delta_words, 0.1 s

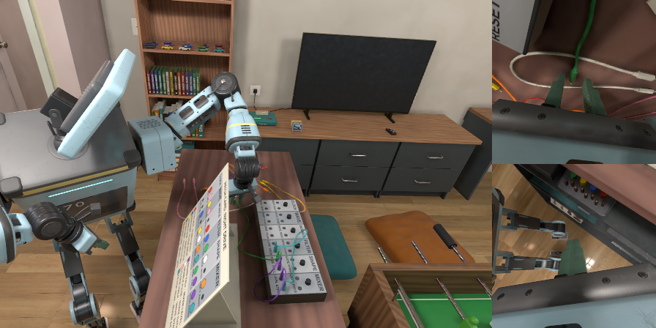R -377 721 613, 33 85 41, 78 1 -63, 0. L 11 759 894, -14 94 32, -91 1 -42, 30. Base. Camera 781, 4 55 83, 100 -7 0

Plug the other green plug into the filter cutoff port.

R right 0 open 1 L right 2 up 8 near 2 tipaway 6 tipleft 3 open 5 B500500500
